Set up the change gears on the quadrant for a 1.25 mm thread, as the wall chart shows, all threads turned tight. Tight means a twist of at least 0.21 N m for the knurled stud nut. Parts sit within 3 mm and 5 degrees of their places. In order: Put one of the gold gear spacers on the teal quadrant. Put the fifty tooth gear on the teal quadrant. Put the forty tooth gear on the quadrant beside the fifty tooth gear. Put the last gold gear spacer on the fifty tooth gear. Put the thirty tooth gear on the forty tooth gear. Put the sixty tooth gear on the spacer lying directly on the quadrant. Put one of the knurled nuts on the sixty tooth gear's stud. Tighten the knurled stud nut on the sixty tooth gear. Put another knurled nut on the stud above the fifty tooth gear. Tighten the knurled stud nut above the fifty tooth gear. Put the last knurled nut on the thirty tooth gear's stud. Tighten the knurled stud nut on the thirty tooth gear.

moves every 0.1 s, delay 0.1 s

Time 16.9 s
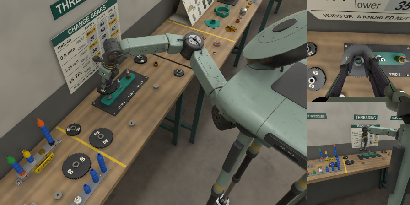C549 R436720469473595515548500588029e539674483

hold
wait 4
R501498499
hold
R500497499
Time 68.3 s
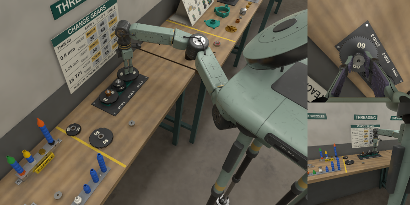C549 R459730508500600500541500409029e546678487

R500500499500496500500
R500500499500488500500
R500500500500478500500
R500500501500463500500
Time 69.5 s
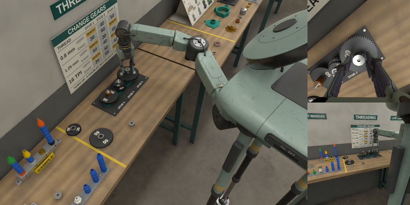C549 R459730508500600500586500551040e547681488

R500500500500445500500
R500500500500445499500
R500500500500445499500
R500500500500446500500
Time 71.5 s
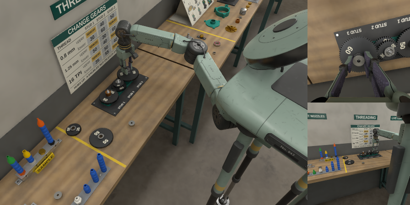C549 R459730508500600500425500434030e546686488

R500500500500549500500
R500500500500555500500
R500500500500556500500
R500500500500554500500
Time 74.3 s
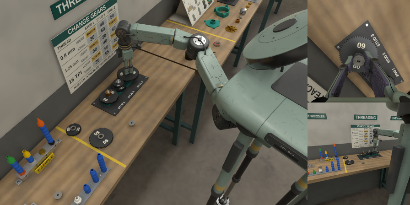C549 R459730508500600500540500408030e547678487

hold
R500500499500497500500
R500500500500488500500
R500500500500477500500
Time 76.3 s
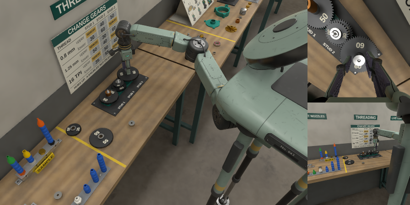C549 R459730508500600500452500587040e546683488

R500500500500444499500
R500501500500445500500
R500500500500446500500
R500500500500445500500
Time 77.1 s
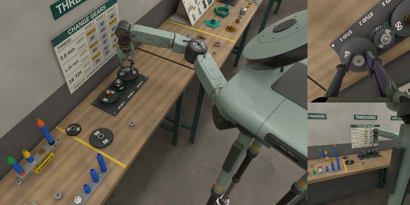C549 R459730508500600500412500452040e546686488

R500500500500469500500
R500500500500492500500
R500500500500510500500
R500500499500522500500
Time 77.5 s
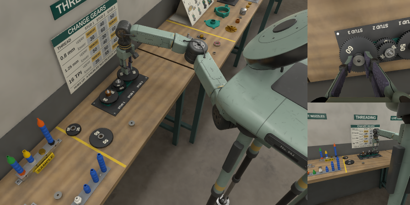C549 R459730508500600500431500427030e546686488

R500500500500537500500
R500500500500549500500
R500500500500554500500
R500500500500555500500e499501500
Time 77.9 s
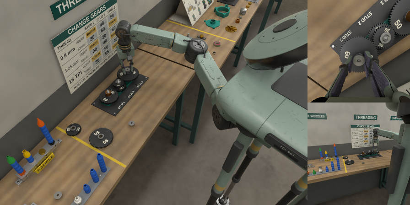C549 R459730508500600500403500476029e546685488

R500500500500555500500
R500500500500555500500
R500500500500555500500
R500500500500556500500
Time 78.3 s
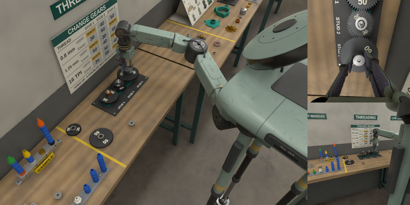C549 R459730508500600500423500564029e546685488

R500500500500554500500
R500500500500555500500
R500500500500555500500
R501500500500554500500
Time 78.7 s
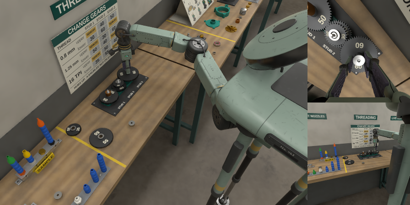C549 R459730508500600500495500600029e546683488

R501500500500555500500
R501500500500555500500
R501500500500555500500e502499500
R501500499500555500500
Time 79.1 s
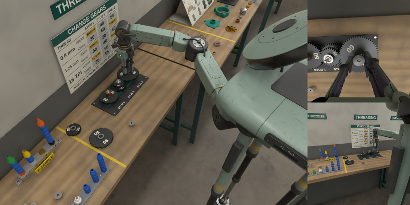C549 R459730508500600500569500572029e546682488

R501500499500556500500
R501500499500556500500
R501500499500555500500
R501500499500554500500
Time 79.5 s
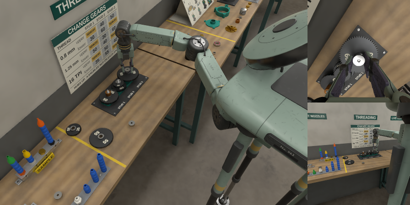C549 R459730508500600500600500496029e546680487

R501500499500556500500
R500500499500555500500e500500500
R500500499500555500500
R500500499500550501500
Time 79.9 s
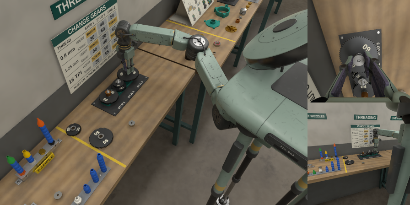C549 R459730508500600500572500430029e546679487

R500500499500532501500
R500500499500512500500
hold
hold
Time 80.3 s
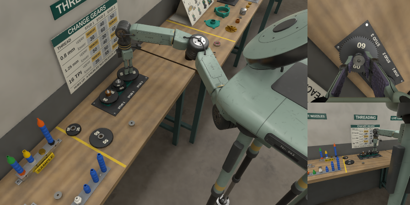C549 R459730508500600500539500408029e547679487

R500500499500499500510
R500500499500496500500
R500500499500488500500
R500500500500477500500
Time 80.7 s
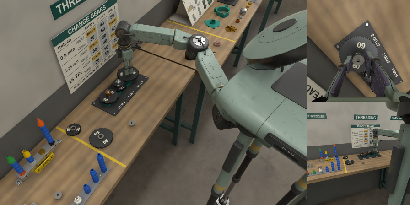C549 R459730508500600500546500411040e547679487

R500500500500463500500
R500500500500452500500
R500500500500446500500
R500500500500446500500
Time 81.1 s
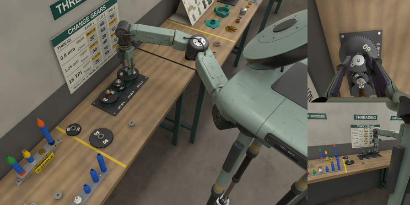C549 R459730508500600500587500450039e547680487

R500500500500445500500
R500500500500445500500
R500500500500444500500
R500501500500445500500
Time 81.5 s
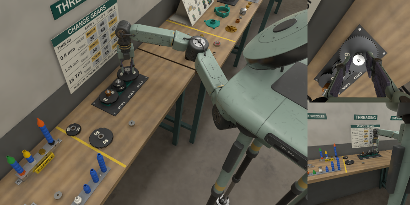C549 R459730508500600500595500531039e546681488

R500500500500445500500
R500500500500446500500
R500500500500445500500
R500500500500445500500
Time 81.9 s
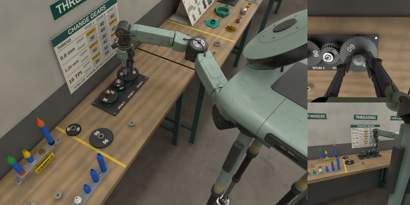C549 R459730508500600500531500595039e546683488

R500500500500445500500
R500500500500445500500
R500500500500445500500
R500500500500446500500
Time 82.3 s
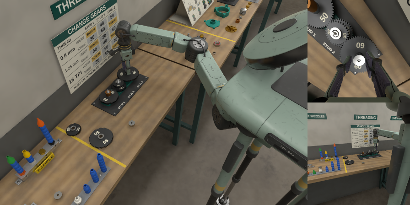C549 R459730508500600500451500587039e546684488

R500500500500446500500
R500500500500445500500
R500500500500444500500
R500500500500444500500
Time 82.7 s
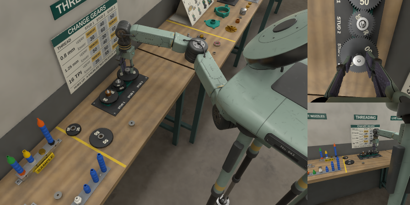C549 R459730508500600500403500523039e546685488

R500500500500444500500e500504500
R500500500500445500500
R500500500500446500500
R500500500501449500480
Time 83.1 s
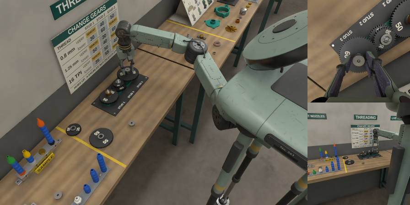C549 R459730508500600500418500443039e546686488

R500500500501469500500
R500500500500491500500
R500500500500509500500
R499500500500522500500
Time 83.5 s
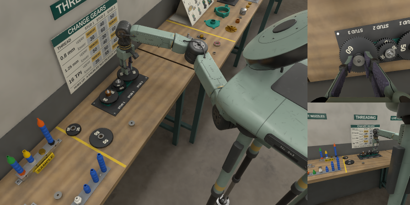C549 R459730508500600500435500424030e546686488

R499500500500538500500
R499500500500550500500
R499500500500555500500
R500500500500554500500e501502500
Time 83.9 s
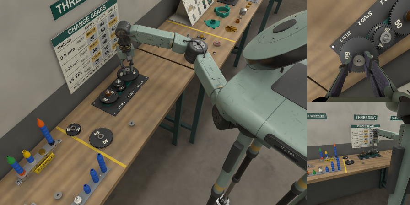C549 R459730508500600500401500486029e546685488

R500500500500555501500
R500500500500555501500
R500500500500555500500
R500500500500555500500
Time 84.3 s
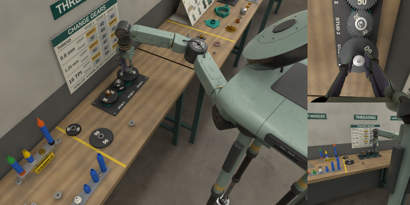C549 R459730508500600500423500564029e546685488

R500500500500554500500
R500500500500556500500
R501500500501555500500
R501500500501556500500
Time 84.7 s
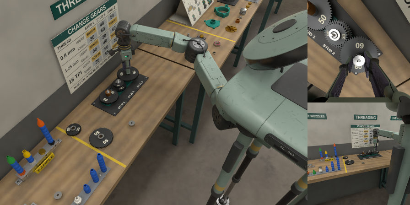C549 R459731508500600500494500600029e546684488

R501500500500556500500
R501500500500554500500
R501500500500555500500e502499500
R501500499500555500500
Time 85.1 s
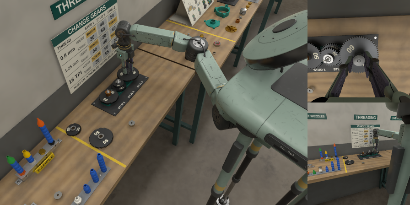C549 R459731508500600500570500572029e546682488

R501500499500556500500
R501500499500556500500
R501500499499555500500
R501500499499554500500
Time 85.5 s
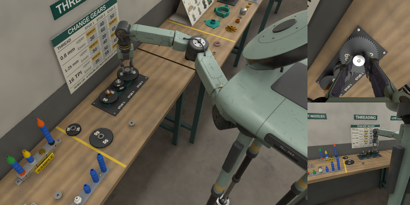C549 R459731508500600500600500495029e546681487

R501500499500554500500
R500500499500556500500
R500500499500556500500e500500500
R500500499500551500500
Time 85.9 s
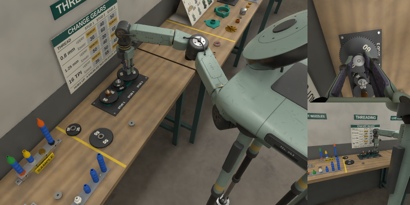C549 R459731508500600500572500431029e546679487

R500500499500532501500
hold
R500500499500502500500
hold
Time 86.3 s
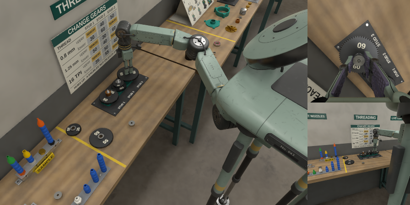C549 R459731508500600500540500408029e547679487

hold
R500500499500499500510
R500500499500496500500
R500500499500488500500
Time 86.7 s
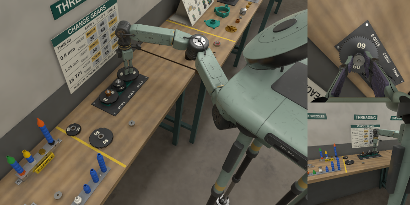C549 R459731508500600500540500409032e547679487

R500500500500477500500
R500500500500463500500
R500500500500451500500
R500500500500446500500
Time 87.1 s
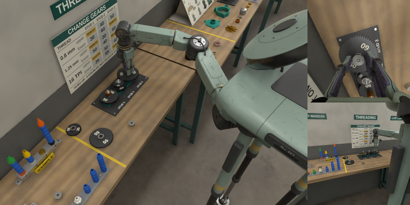C549 R459731508500600500582500442040e547680487

R500500500500445500500
R500500500500446500500
R500500500500445500500
R500500500500445500500
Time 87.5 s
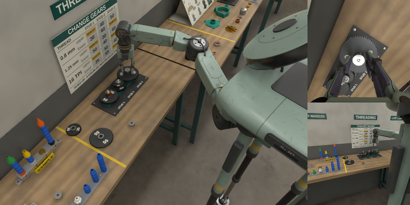C549 R459731508500600500598500520040e547682488

R500500500500444500500
R500500500500445500500
R500500500500446500500
R500500500500445500500
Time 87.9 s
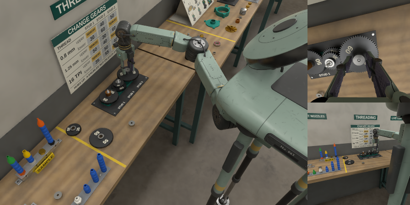C549 R459731508500600500550500586040e546683488

R500500500500445500500
R500500500500444500500
R500500500500444500500
R500500500500445500500
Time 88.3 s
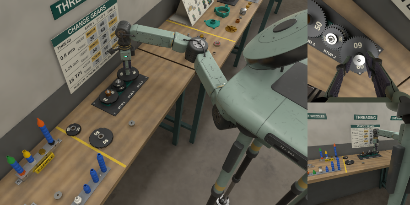C549 R459731508500600500479500598040e546684488

R500500500500446500500
R500500500500446500500
R500500500500445500500
R500500500500444500500
